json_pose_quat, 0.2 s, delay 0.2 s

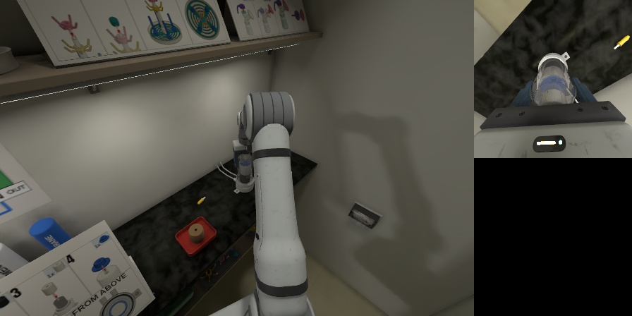R 631 -196 150, 0 0 -100, 19 98 0, 77. Base. Camera 3 116 726, 73 -31 -61, -39 -92 0
{"arm": {"position": [0.631, -0.196, 0.150], "rotation": [0.000, -0.098, -0.995, -0.001], "gripper": 0.077}, "base": [0.000, 0.000, 0.000]}

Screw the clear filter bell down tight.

{"arm": {"rotation": [0.000, -0.193, -0.981, -0.001], "gripper": 0.066}}
